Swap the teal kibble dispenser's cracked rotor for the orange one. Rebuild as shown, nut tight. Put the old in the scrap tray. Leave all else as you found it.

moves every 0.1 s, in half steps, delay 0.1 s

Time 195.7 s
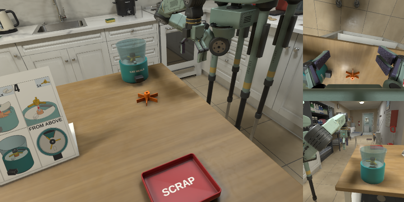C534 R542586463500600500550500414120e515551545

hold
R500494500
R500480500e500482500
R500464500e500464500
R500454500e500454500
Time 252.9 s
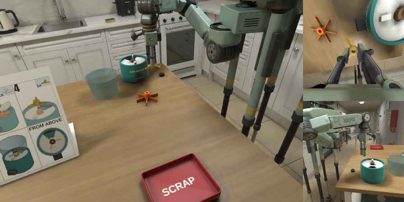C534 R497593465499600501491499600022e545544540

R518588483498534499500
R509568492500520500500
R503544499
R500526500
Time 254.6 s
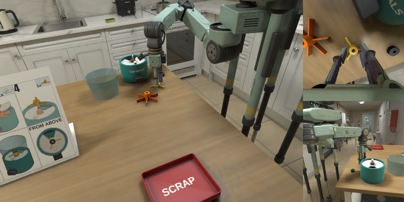C534 R501613461500600500518500598038e542549541

R494428504500528500500e501496498
R483414513500546500500e515468492
R472406522500560500489e516458489
R458410532500564500500e512468489
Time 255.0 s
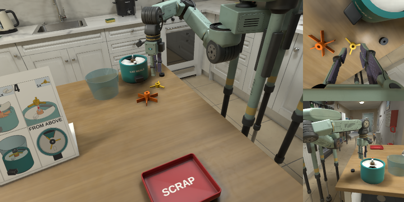C534 R498597463500600500542500591038e544546541

R444422543500566500500e496488492
R432440553501566498500e493488489
R424454557501566498500e496478486
R426474558502558501500e499474485
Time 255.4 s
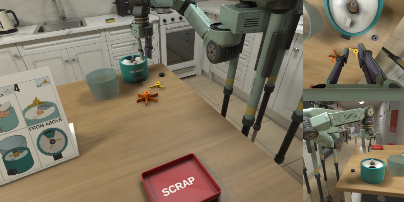C534 R486582472501600499578500562027e544542539

R432488553502552501500e496480488
R452502537502532501500e494492494
R472508522501516503500e494502498
R486508510e498502499
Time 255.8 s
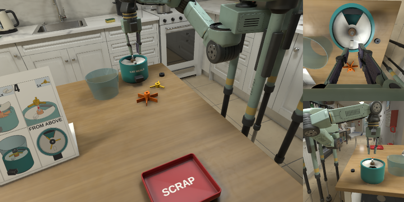C534 R475580481501600499593499537027e543538536

hold
hold
hold
R500514500
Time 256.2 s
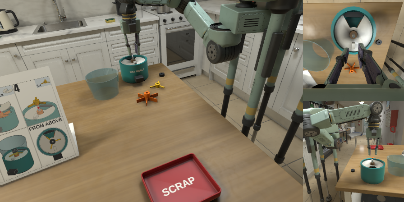C534 R473581482500600500594500534027e543538536

R500528500
R500542500
R501548498500502500500
R500546500
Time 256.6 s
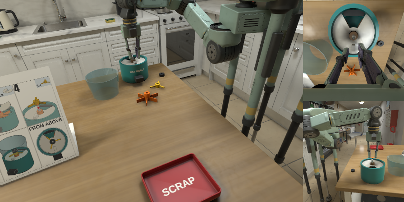C534 R473587482500600500594500534027e543540537

R500534500
R500518500
hold
hold
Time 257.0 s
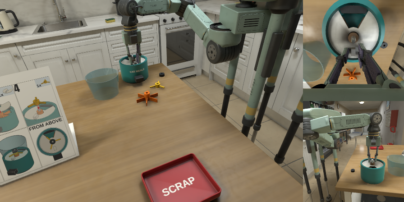C534 R473593482500600500594500534027e543543539

R500500500500500500480
hold
hold
hold
hold
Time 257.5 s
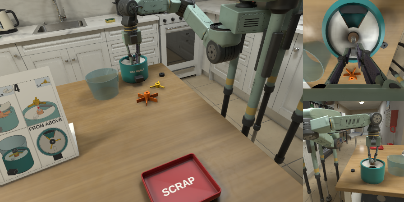C534 R473593482500600500594500534016e543543539

hold
hold
hold
hold
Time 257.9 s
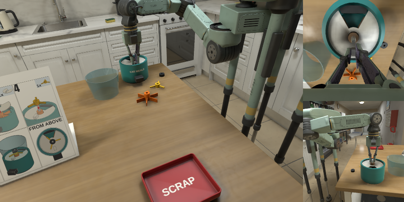C534 R473593482500600500594500534011e543543539

hold
R500486500
R500470500
R500452500
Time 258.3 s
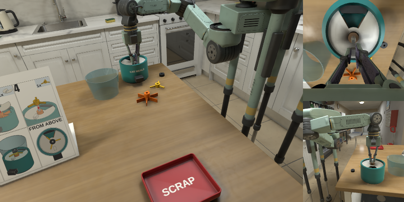C534 R473592482500600500594500534011e543542539

R501440498
R499432489e488484485
R497434476e467502485
R493450445e452494472
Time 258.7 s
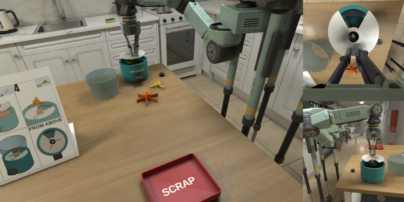C534 R473580481500600500594500534011e542538536

R488464414e445478455
R487480393e432486446
R488494389e423504445
R486506388e428502443
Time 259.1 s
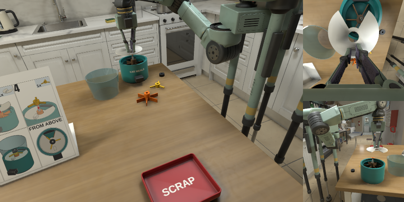C534 R471572468500600501594500534011e531536528

R487514386e437494435
R488522389e433508434
R488528389499498502500e428526432
R486536394e436524433
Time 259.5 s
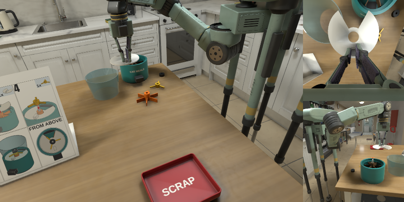C534 R469575442500600501594499534011e516537514

R488542397
R488550397
R488558403
R489568412
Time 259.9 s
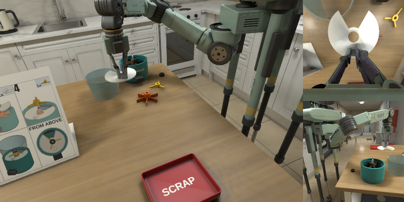C534 R466582422500600501594499535011e504540499

R491576419
R492588430497498501500
R493596445
R494588468e478544482
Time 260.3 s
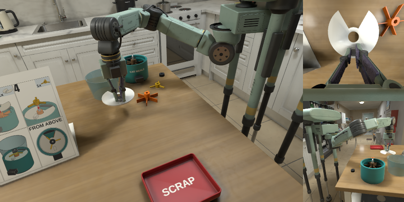C534 R464599402500600501594499535011e496546485

R496572486e484540492
R499546496
R500530500
R499512502500500500500
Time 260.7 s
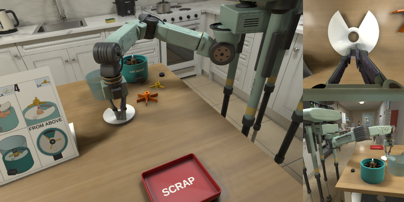C534 R463614397500600500594500535011e492554483

hold
hold
hold
R500500500500500500515
hold
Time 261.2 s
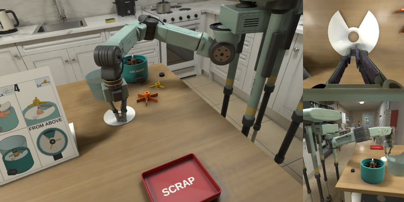C534 R463616397500600500594500535011e492554483

hold
hold
hold
hold
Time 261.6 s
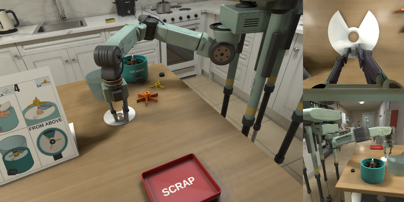C534 R463616397500600500594500535026e492554483

R500492500
R500480500
R501460504
R502438513
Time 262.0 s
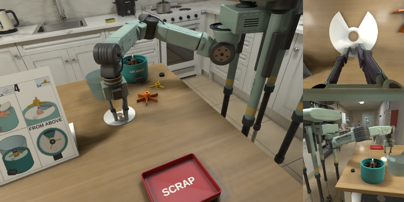C534 R463613397500600500594500535026e492554483

R503426537
R503422562
R505434586
R508444597
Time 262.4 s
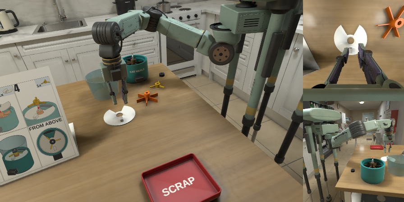C534 R464598407500600500594500535026e497547489

R508456604501502498514e541490581
R507462606
R506470609
R507472612
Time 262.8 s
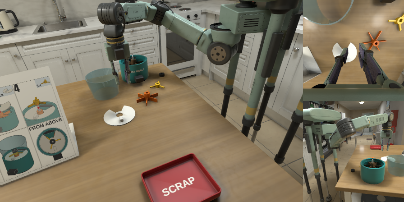C534 R465589426500600500594500534030e505543505

R509476613
R507478612e555508569
R508480610e555514564
R507484612e556514561
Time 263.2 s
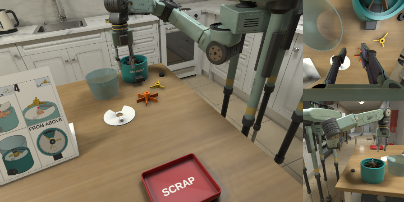C534 R467583452500600500594500535040e517544521

R507486612503502499500e558512555
R507488614e559514551
R507492607
R507496601500500500500
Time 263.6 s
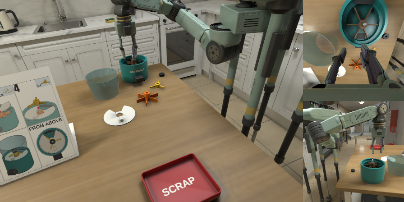C534 R469580475500600500594500534040e530547533

R505500580
R504504552e537488514
R501506530e528476503
R501502511
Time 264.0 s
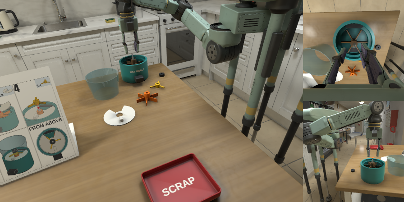C534 R470581490500600500594500534040e539548540

hold
hold
hold
R500508500
R500518500
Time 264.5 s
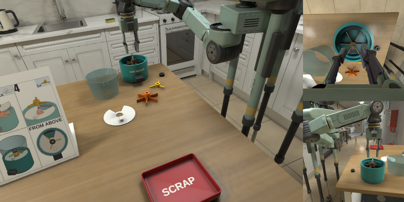C534 R470581491500600500594500534040e541546540

R500532500
R500540500
R500542500
R500540500
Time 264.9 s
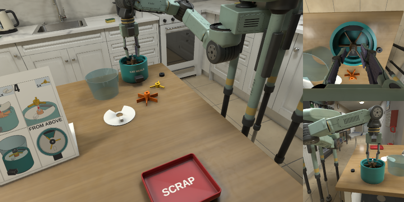C534 R470588491500600500594500534040e541549541

R500534500
R500524500
R500512500
hold
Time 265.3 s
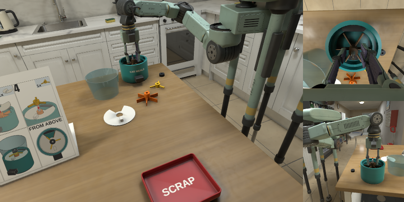C534 R470594491500600500594500534040e542552542

hold
R500500500500500500476
hold
hold
hold
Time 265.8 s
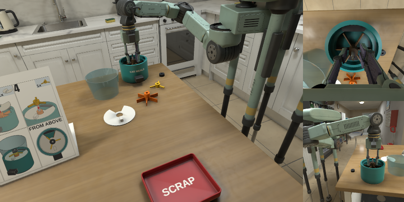C534 R470594491500600500594500534032e542552542

hold
hold
hold
hold
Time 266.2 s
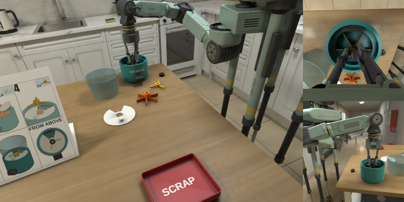C534 R470594491500600500594500534023e542552542

R500500500500500500490
hold
hold
hold
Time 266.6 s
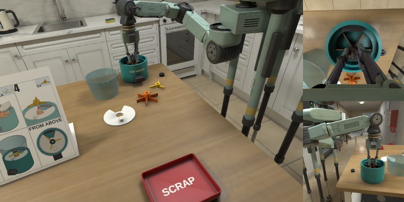C534 R470594491500600500594500534022e542552542

hold
R500486500
R500470500
R500452500
